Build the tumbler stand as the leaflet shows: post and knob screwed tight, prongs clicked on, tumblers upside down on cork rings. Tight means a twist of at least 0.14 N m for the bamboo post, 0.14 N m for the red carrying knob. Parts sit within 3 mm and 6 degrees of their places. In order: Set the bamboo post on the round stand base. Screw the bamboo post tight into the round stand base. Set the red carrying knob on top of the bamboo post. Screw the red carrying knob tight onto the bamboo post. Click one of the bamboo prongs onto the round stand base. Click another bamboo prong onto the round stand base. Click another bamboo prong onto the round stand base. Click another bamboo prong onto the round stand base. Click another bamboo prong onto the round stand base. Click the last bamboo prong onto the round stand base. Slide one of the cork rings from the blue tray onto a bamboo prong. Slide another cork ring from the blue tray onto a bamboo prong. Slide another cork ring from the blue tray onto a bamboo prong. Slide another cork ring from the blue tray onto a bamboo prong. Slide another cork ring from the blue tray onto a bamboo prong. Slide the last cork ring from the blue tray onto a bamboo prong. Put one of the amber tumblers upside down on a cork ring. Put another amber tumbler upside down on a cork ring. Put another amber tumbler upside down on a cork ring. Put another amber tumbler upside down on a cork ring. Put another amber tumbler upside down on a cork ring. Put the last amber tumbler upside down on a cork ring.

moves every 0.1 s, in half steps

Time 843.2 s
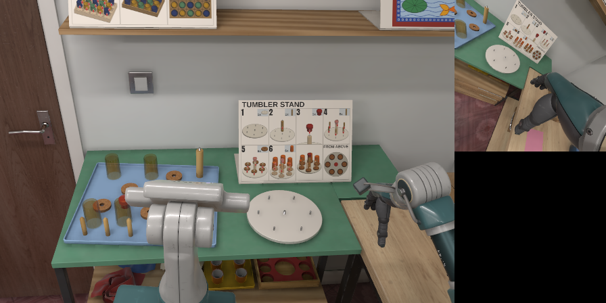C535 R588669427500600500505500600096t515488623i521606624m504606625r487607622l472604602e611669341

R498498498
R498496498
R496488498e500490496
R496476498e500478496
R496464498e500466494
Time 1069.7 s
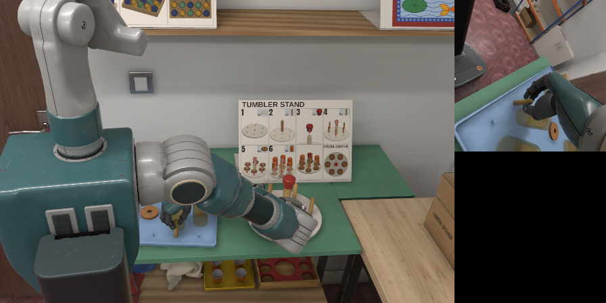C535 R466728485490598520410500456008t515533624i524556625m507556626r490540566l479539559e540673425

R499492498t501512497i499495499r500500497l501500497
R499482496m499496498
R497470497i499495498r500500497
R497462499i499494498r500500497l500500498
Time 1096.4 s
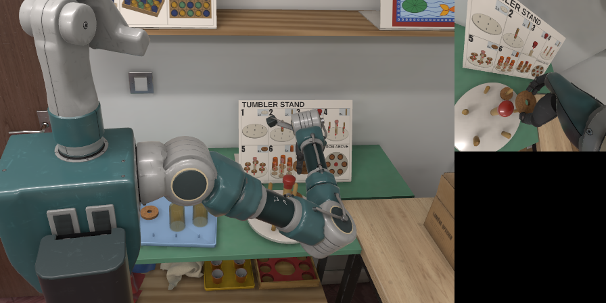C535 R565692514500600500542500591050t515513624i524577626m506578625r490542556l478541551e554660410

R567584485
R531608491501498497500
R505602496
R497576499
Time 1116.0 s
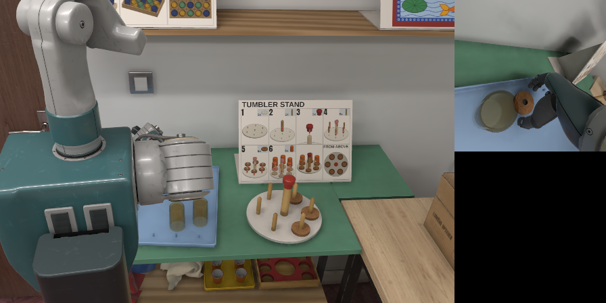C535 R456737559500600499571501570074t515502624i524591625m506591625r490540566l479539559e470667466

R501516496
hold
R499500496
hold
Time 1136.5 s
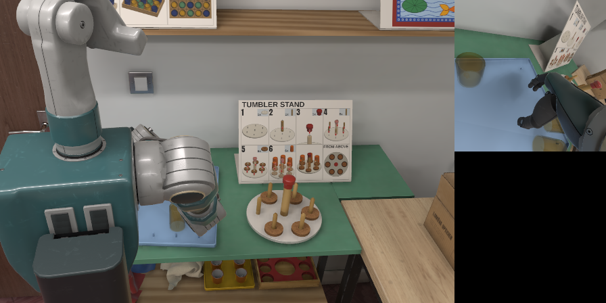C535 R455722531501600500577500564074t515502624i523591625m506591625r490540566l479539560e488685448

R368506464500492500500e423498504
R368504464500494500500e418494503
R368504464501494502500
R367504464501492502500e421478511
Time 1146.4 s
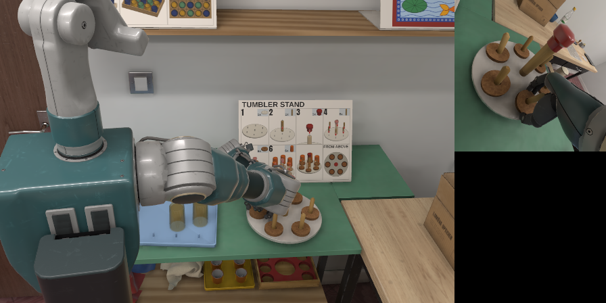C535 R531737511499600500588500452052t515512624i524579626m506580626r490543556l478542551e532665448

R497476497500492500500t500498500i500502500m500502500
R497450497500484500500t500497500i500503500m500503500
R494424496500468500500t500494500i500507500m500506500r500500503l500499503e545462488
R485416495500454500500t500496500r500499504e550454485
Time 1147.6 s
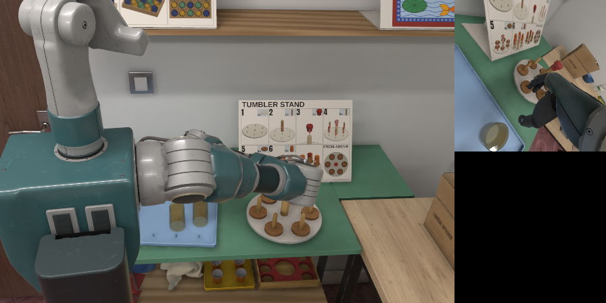C535 R501712506501600500589500546065t515507624i524587626m506587626r490540566l479539559e544655443

R393500478501448502500
R402504481499450503500
R433514485498456501500
R465520491500466500500
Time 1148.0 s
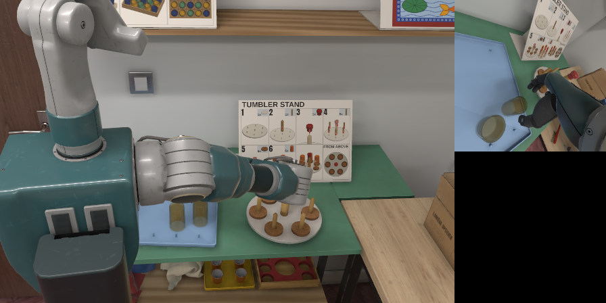C535 R484714503501600499569500572065t515507624i524587626m506587626r490540566l479539559e540658446

R490514495501480502500
hold
hold
hold
hold
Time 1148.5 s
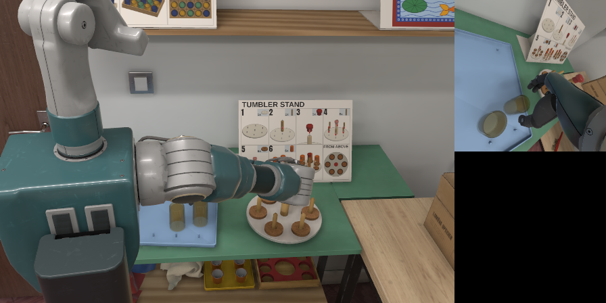C535 R483715502500600500565500576065t515507624i524587626m506587626r490540566l479539559e541658445

hold
hold
R497500497e497518486
Re490542472
Re484556461
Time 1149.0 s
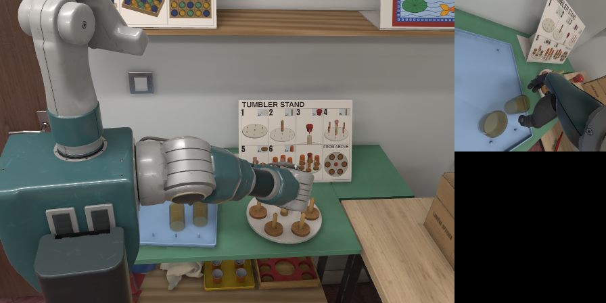C535 R483715502500600500565500576065t515507624i524587626m506587626r490540566l479539559e540662443

Re479556459
Re475558458
R497500497e468558456
R497500497500500500500e461560455
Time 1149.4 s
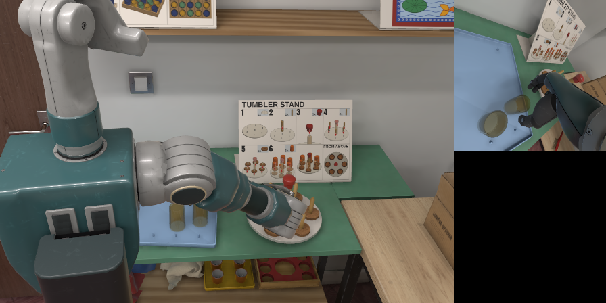C535 R483715502500600500565500576065t515507624i524587626m506587626r490540566l479539559e534674434

Re456558454
R497500497e450556454
R495498498e444554454
Re435552455
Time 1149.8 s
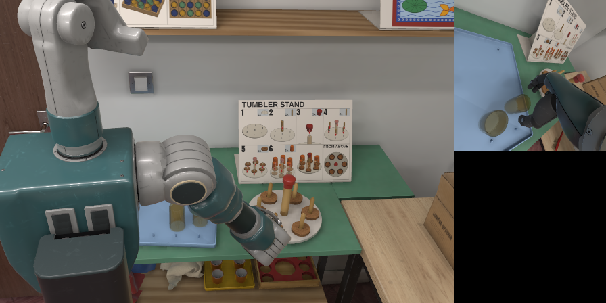C535 R483715502500600499565501576065t515507624i524587626m506587626r490540566l479539559e524686425

R497500497e449538465
Re474518481
hold
hold
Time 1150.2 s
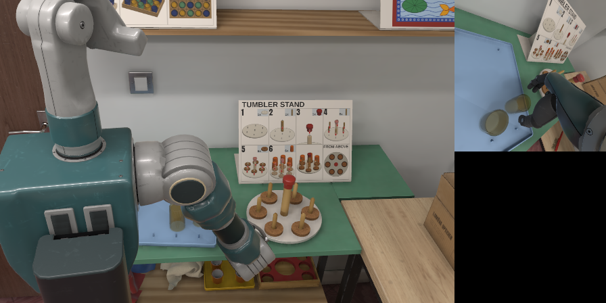C535 R483715502500600500565500576065t515507624i524587626m506587626r490540566l479539559e517691420

hold
R501520497t500502500m501498499
R505542496t500503500m500499499
R505546496t501510500i500497500m500496499r500500499l500500499
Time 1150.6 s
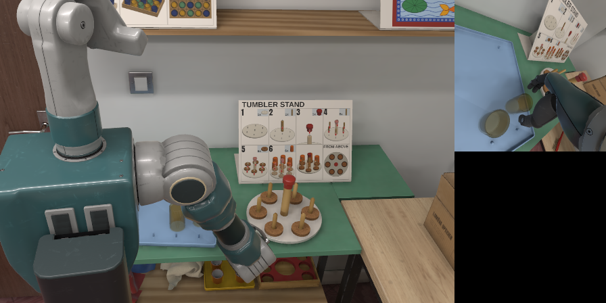C535 R484719502500600500565500576063t515508624i524587626m506585625r490540566l479539559e517691418

R501532497t500501500m500499500r499500500l500499500
R499516498t500506500m500496500r500500499
Rt500496500m500501500r500500501
Rt500497500
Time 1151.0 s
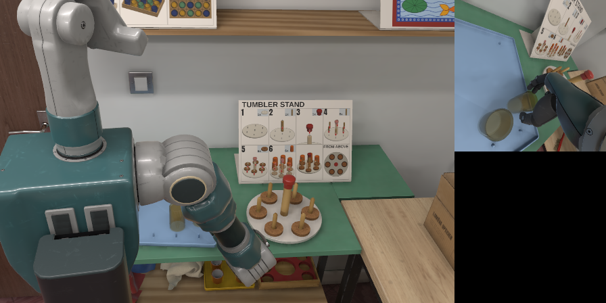C535 R484724502500600500565500576056t515512624i524584626m506583625r490540566l478539559e517692417

hold
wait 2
R497500497t500505500i500496499m500495500
hold
Rt500505500i500495500
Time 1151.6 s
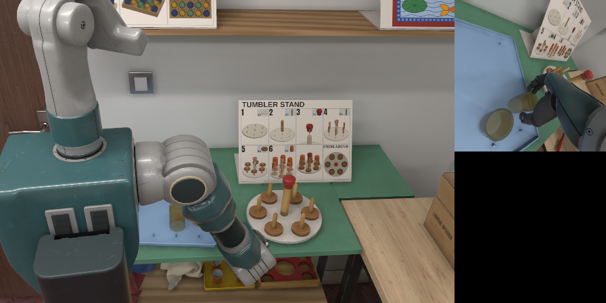C535 R484724502500600500565500576052t515513624i524581625m506580625r490540566l478539559e517692417

Rt500504500i500495500m500496500
Rt500504500i500495500m500496500
Rt500504500i500495500m500496500
Rt500504500i500496500m500496500
Rt500499500i500499500m500496500
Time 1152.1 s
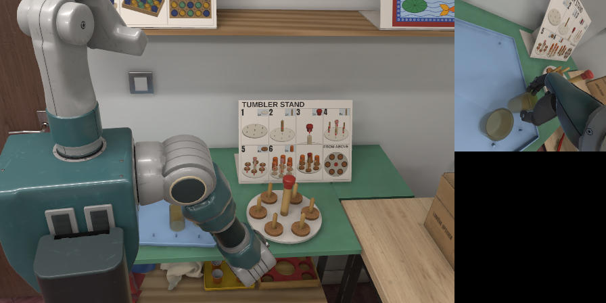C535 R484724502500600500565500576043t515516624i524575625m506574625r490540566l478539559e517692417

Ri500501500m500496500
Rt500502500i500499500m501500500
R497492497t500510499i500496500m500498500r500501498l501501499
R497482497t501516498i499493499m500495499r500500497l501501497
R497468499t501516497i499492499m499492498
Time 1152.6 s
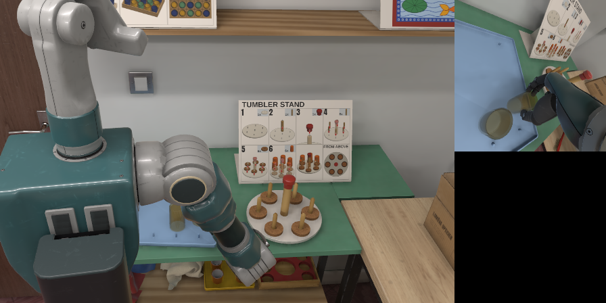C535 R484722502500600500565500576040t515519624i524575625m506574625r490540564l479539557e517692417

R499460498t501516497i499490498m500491497r500500497
R499462498m500491497r500500497l500500498
R499470496r500500497l500500498
R499484498r500500497l500501498
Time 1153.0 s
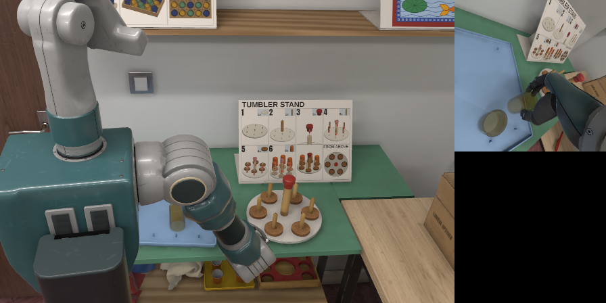C535 R484715502500600500565500576039t515519624i524574625m506573625r490540561l479540555e517691419

Rr500500497l501501498
R499498498
Rm500492498r500501497l500501498
R502494495
R523480488500498500500e528488494
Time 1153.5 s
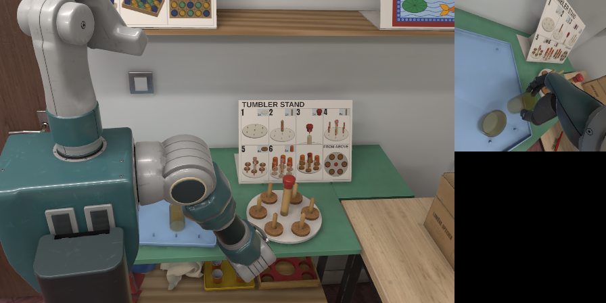C535 R485715502500600500565500576039t515519624i524574625m506573625r490541557l479541552e517691419

R552466479r499501499l500501499e551478482
R589460469500498500500
R613464458500496500500
R625468452r500502499
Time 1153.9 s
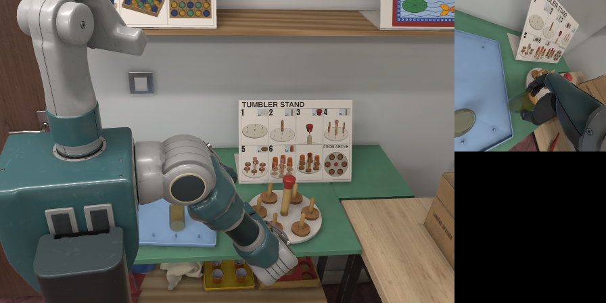C535 R501708497500600500563500577039t515519624i524574625m506573625r490542557l478542551e531685411

R627468451500496500500
R626470454
R624470456500498500500
R626468462500496500500
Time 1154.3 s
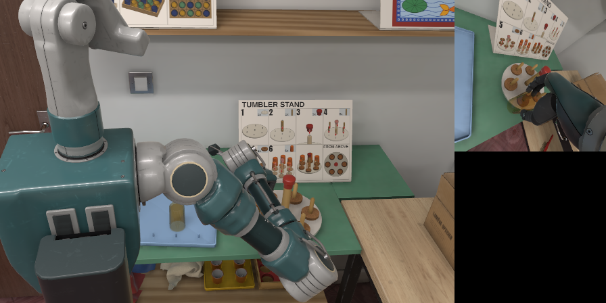C535 R528702487500600500562500579039t515519624i524574625m506573625r490543556l478542551e545674393

R630466473
R631468494499496498500
R628470521e527464499
R612472558500496500500e537460544
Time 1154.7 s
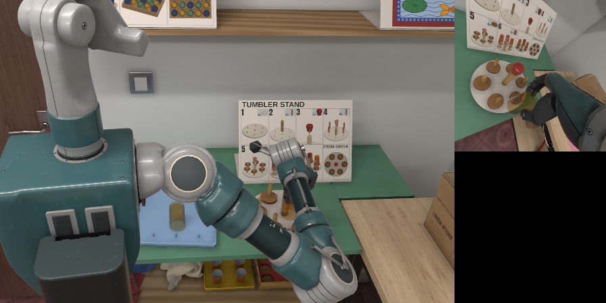C535 R555696485500600499559500581039t515519624i524574625m506573625r490543556l478542551e550666385

R591476591500496500500e538458578
R573488610501496497500e535454600
R558504611501498497500
R538526578501498497500
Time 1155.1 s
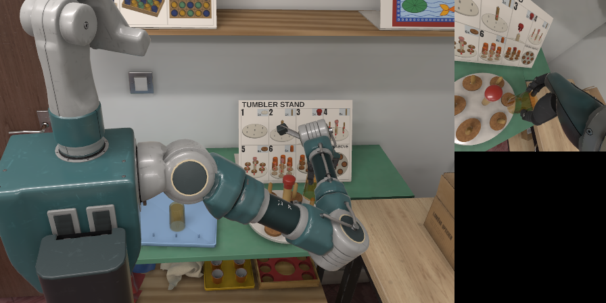C535 R572694506500600499557501582039t515519624i524574625m506573625r490543556l478542551e557656403

R518542540
R501534510
R497514499502500499500
hold
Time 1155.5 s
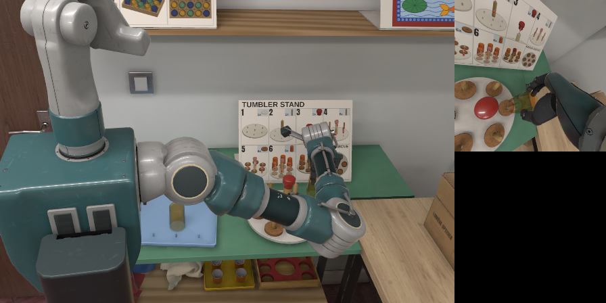C535 R575700512500600499556500583039t515519624i524574625m506573625r490543556l478542551e557656408

hold
hold
hold
hold
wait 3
